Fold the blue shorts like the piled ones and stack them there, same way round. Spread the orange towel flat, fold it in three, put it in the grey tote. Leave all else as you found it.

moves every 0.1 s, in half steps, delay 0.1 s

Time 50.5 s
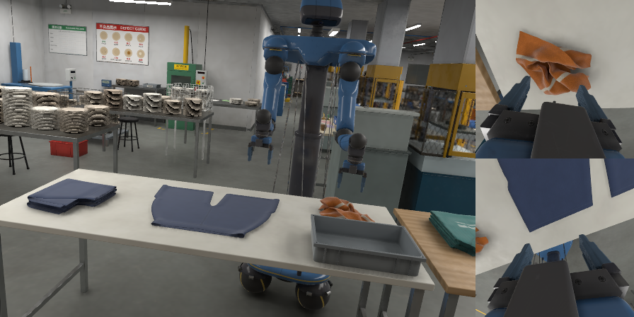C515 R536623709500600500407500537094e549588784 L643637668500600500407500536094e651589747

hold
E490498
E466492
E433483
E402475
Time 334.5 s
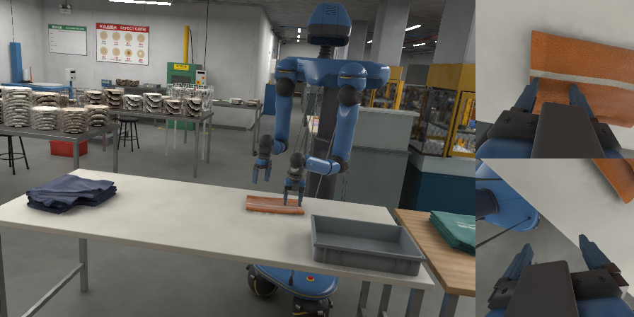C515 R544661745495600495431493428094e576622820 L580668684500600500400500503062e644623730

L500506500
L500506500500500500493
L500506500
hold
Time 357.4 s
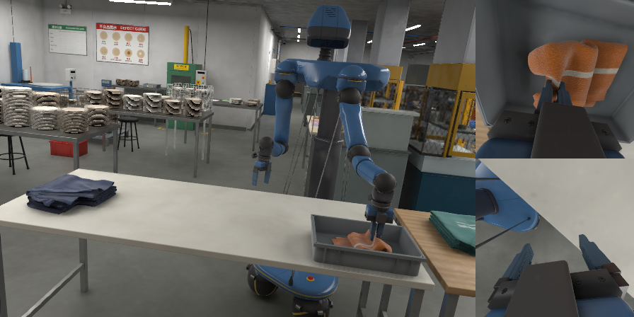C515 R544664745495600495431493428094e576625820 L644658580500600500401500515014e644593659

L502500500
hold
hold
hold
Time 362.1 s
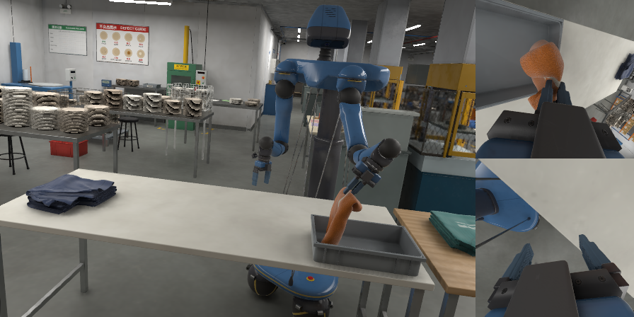C515 R543664745495600495431493428094e576625820 L612616586446584505418446520013e644592659

L504510499
L506512499
L508516499502500500500
L510520498
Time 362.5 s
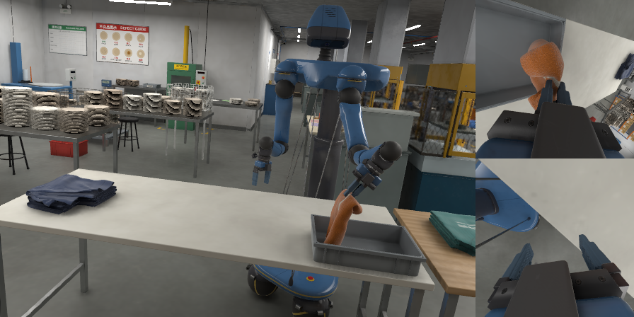C515 R543664745495600495431493428094e576625820 L613619586445584506418446520013e644592659

L512522498504500499500
L514524498504500497500
L516524497504500497500
L518526497504500497500
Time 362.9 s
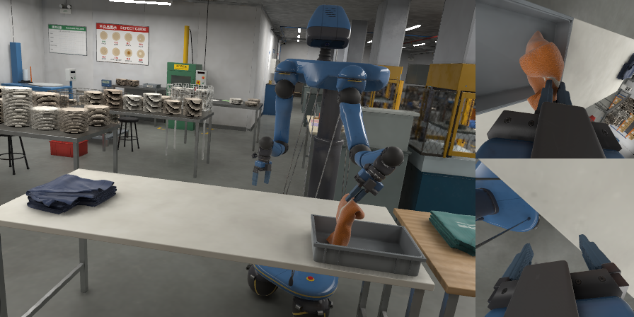C515 R543664745495600495431493428094e576625820 L615624585447584508418446518013e645592658

L522524496502500498500
L524522498501498496500
L526520498
L526520498501500496500
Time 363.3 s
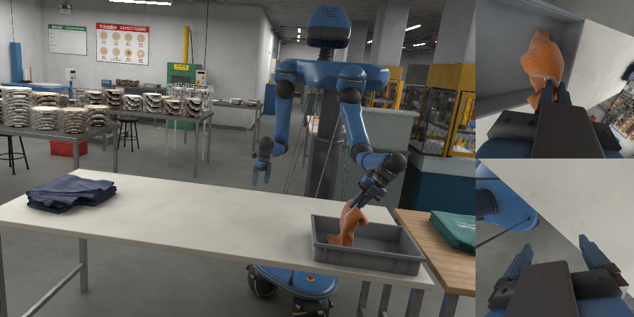C515 R543664745495600495431493428094e576625820 L620629584449585509416448517013e647591658

L526520498
L526520496499500496500
L526522496499498494500
L526522496499498494500
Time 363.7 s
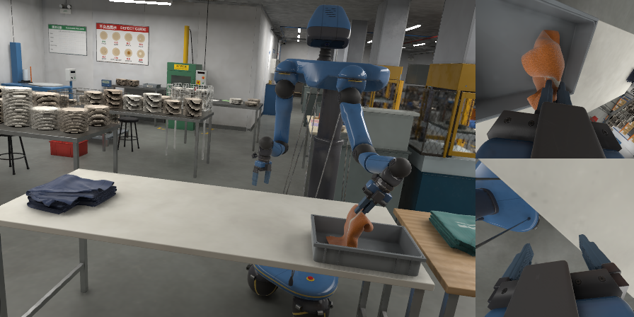C515 R543664745495600495431493428094e576625820 L626634584451587510415450517013e649590657

L526520498499500494500
L526520496499500494500
L526522496499498494500
L526522498499498494500
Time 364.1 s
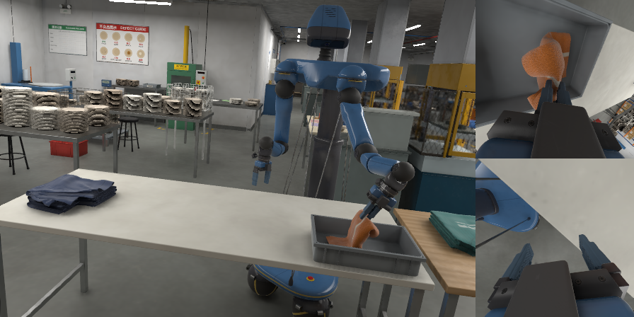C515 R544664745495600495431493428094e576625820 L631639582454589509413454517013e651589657

L526522498499498494500
L526522498499500494500
L524522496499500492500
L524524496499498492500
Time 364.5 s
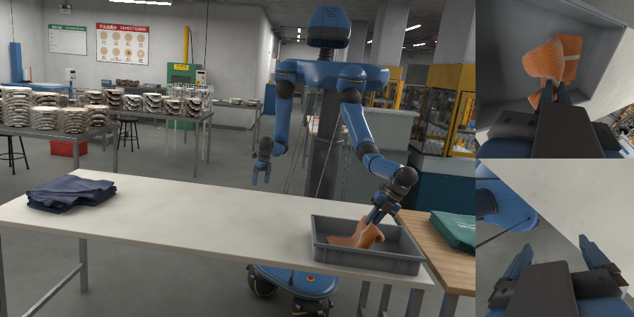C515 R544664745495600495431493428094e576625820 L637644582458590508411457517013e653589657

L524524496498498490500
L526524496498498488500
L526526496498498488500
L526526498498498488500
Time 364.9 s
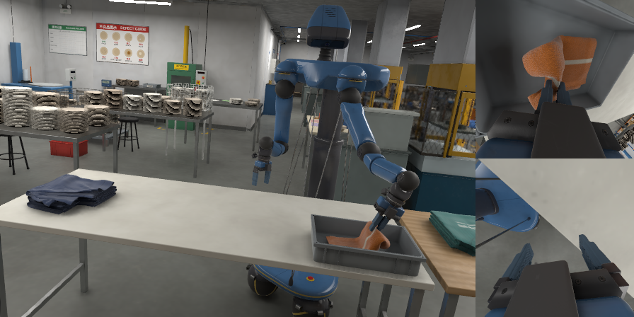C515 R544664745495600495431493428094e576625820 L642650581464593506408463516013e653588656

L524524498498498488500
L520524499498498488500
L520522497498498488500
L518520497498498486500
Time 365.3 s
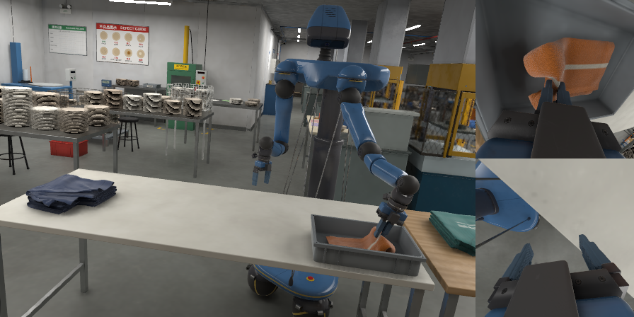C515 R544664745495600495431493428094e576625820 L648656580472596505405471515013e654588656

L516520497498498486500
L514520500498500486500
L514516498498500486500
L512516498498498486500
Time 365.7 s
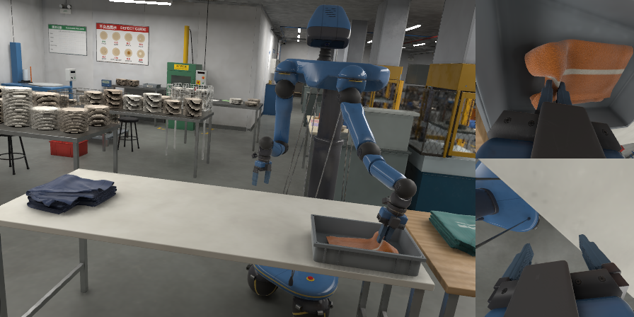C515 R543664745495600495431493428094e576625820 L651660580481598503403481515013e653588656

L510514498498498486500
L508514501498500486500
L508512499498500488500
L506510499498500490500
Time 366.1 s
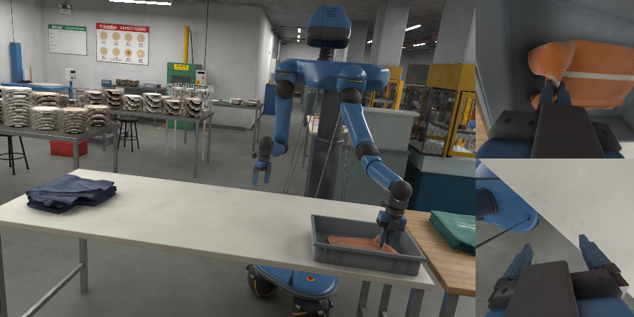C515 R544664745495600495431493428094e576625820 L654663579491600501401491515013e651589657

L504508499501500492500
L504508499501500492500
L504504499499500494500
L502504500499500496500
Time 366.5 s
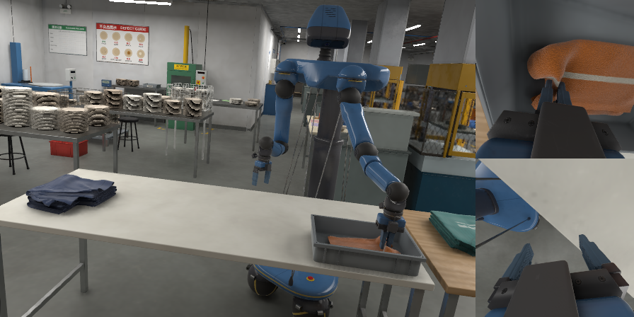C515 R544664745495600495431493428094e576625820 L655665579497600501401497515013e650588656

L500504500499500496500
hold
hold
hold
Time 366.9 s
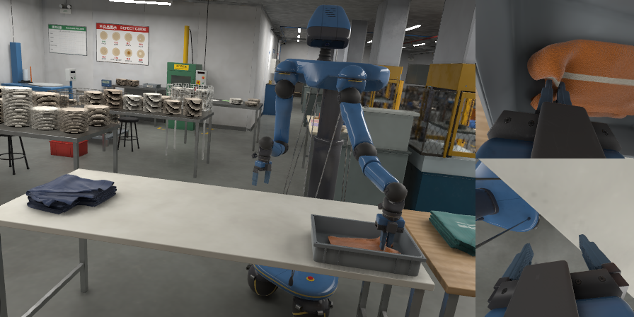C515 R543664745495600495431493428094e576625820 L655666579500600500401500515013e649589656

hold
hold
L500504502
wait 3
L500504500
hold
L500504500500500500510
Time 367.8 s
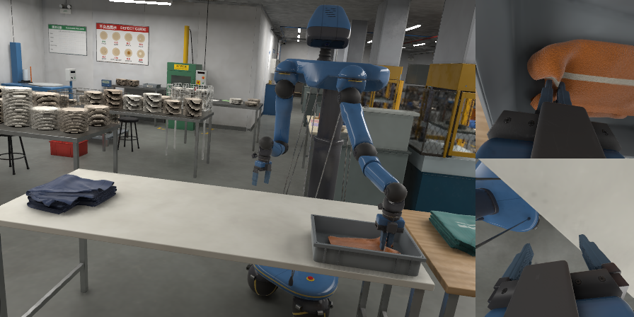C515 R543664745495600495431493428094e576625820 L655666579500600500401500515013e649589656

L502504500500498500507
L504502501500498500514
L506502501500500500500
L506502499500500500511
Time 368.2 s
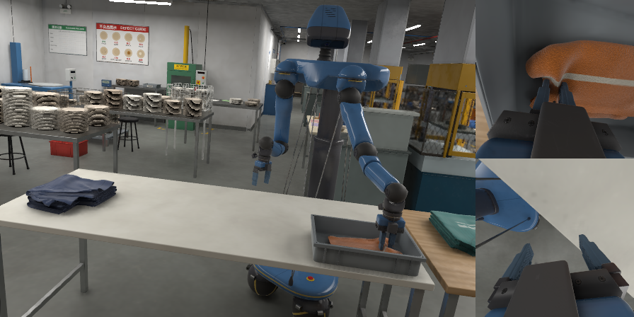C515 R543664745495600495431493428094e576625820 L656666579500600500401500514023e650589657

L506500499
L506500499500500500514
L506498499
L506498499500500500507
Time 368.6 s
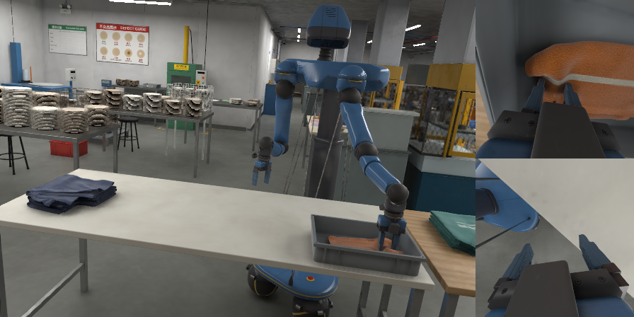C515 R543664745495600495431493428094e576625820 L657667579500600500401500514041e650588656

L506500499
L506502499500500500506
hold
L504502499500500500504
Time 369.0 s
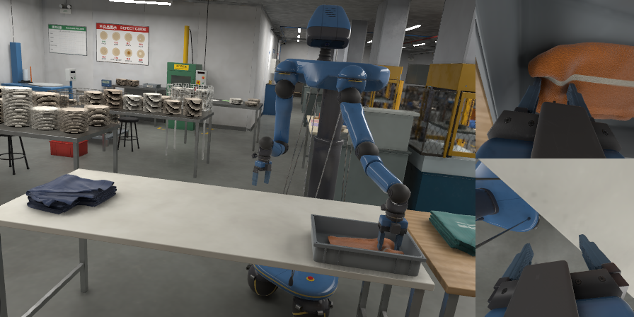C515 R543664745495600495431493428094e576625820 L658667579500600500401500514054e651587655

L504502499
L504502499
hold
hold
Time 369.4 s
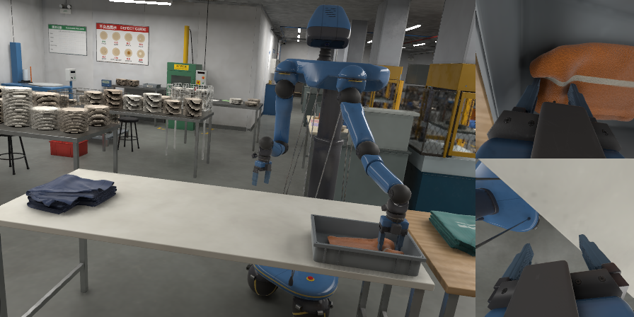C515 R543664745495600495431493428094e576625820 L659667578500600500401500514058e651587655

hold
L500496500
L500488502
L500478502
L500468502
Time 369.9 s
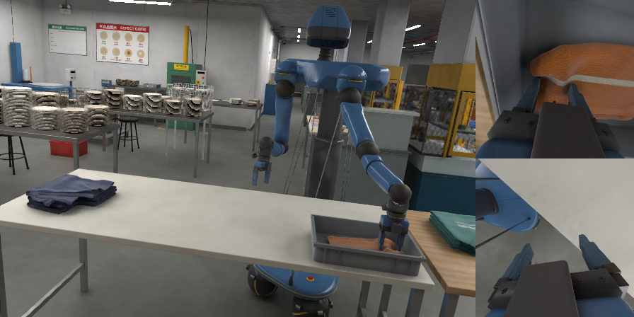C515 R543664745495600495431493428094e576625820 L659666578500600500401500514058e651588656

L498458502
L496454503
L496454503
L497454505498502500500
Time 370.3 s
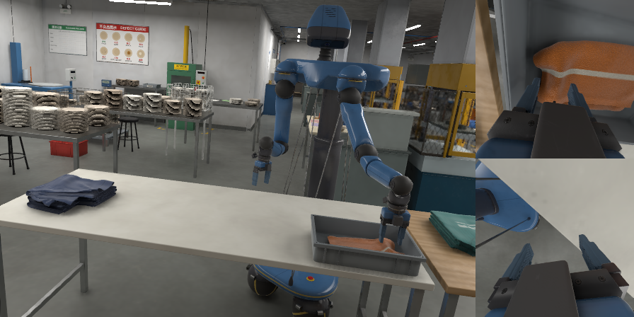C515 R544664745495600495431493428094e576625820 L659657579500600500401500514058e651591658

L495456509
L492458512498500500500
L490456514496498501500
L491460520496500501500
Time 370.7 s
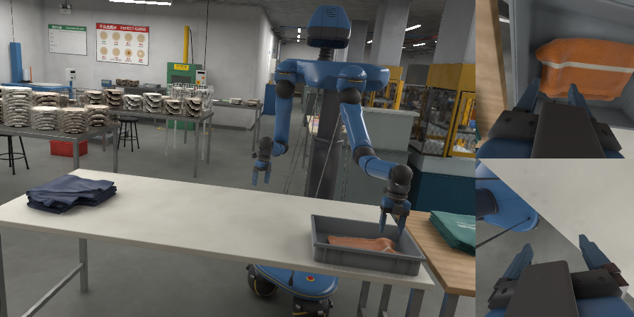C515 R544664745495600495431493428094e576625820 L658647580500600498401500515058e650594661

L491464520496500501500
L491468518498500500500
L492478514
L495488509500500500500
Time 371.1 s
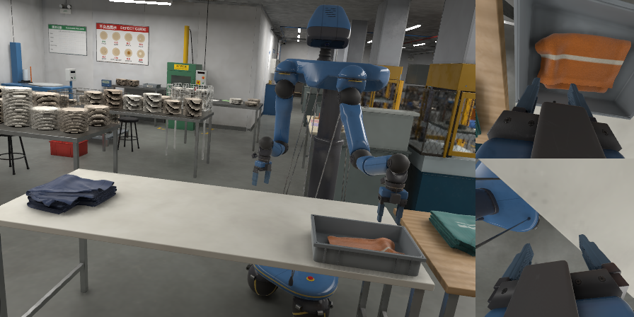C515 R543664745495600495431493428094e576625820 L656639585499600495401500515058e649599665

hold
hold
hold
L500502500500500500460
L500506498500500500460
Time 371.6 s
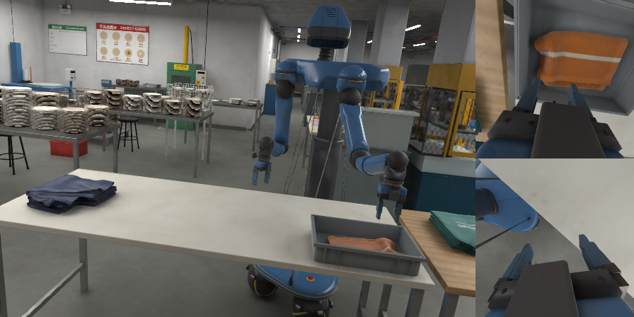C515 R543664745495600495431493428094e576625820 L655638586499600495401500515058e649599666

L499516494500500500460
L501522492502500500500
L500530490502500500460
L502534487502500500470
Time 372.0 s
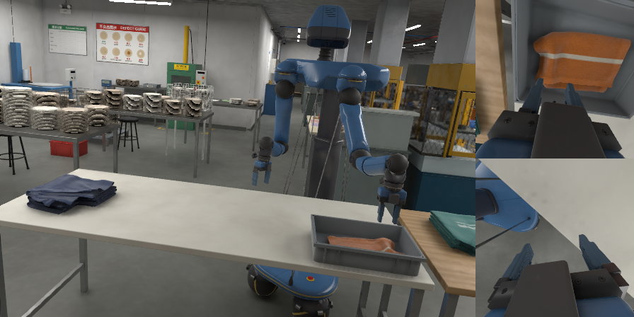C515 R543664745495600495431493428094e576625820 L655641585499600496401500515038e649599665

L502536489
L502534489502500500500
L502534489502500500500
L503532491502500500500
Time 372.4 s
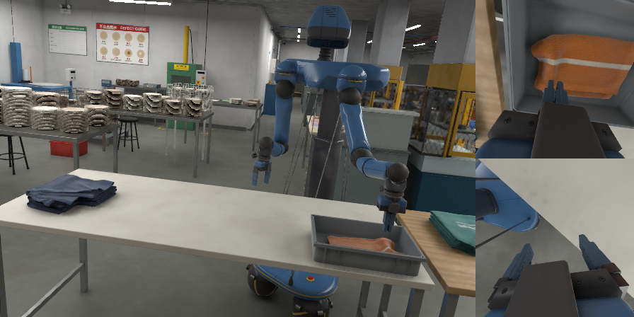C515 R544664745495600495431493428094e576625820 L655649582500600498401500515006e649597663

L503532493502500500500
L505530493502500500500
L505530495
L505530495
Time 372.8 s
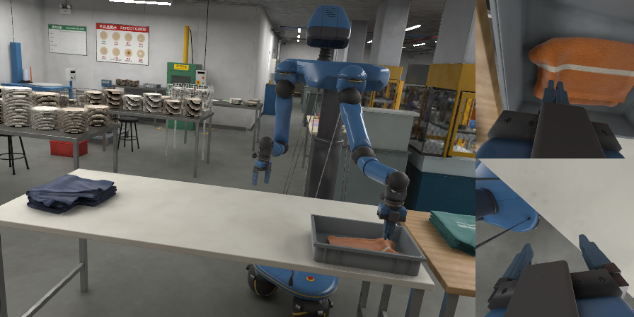C515 R543664745495600495431493428094e576625820 L656656580500600500401500515006e650593660

L505526495
L506524497
L508520499
L508516499
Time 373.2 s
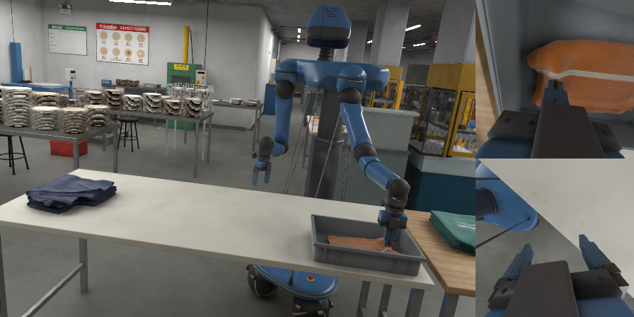C515 R543664745495600495431493428094e576625820 L657663579500600500401500515006e650591658

L508514499
L506512501
L506508499
L506504499
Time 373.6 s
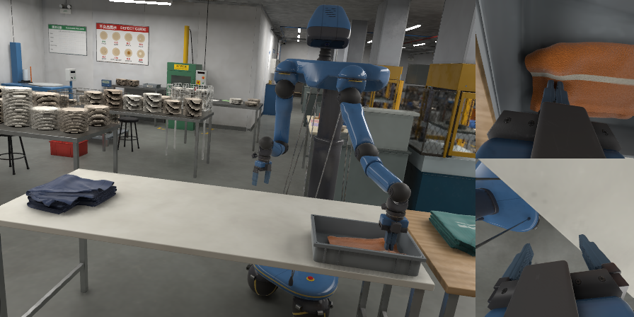C515 R544664745495600495431493428094e576625820 L659666579500600500401500515006e651589657

L504502499
L502502500
hold
hold
